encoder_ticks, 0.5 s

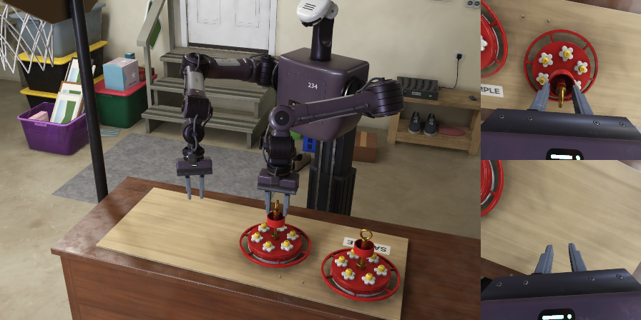R joints 102 24 -106 78 -69 12 96, 594 -82 105, 13 16 -98, 77 -64 0, 28. L joints 118 34 -119 89 -77 22 168, 538 204 148, 0 0 -100, 43 -90 0, 40. Torso joints 828. Base. Camera 1530 945 954, -66 -59 -46, -67 74 1
3207,2319,841,2935,1264,2182,3142,28,3386,2435,690,3064,1171,2304,3957,40,828,0,0,2048

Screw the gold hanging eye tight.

3207,2319,841,2935,1264,2182,3142,28,3386,2435,690,3066,1172,2302,3956,0,828,0,0,2048
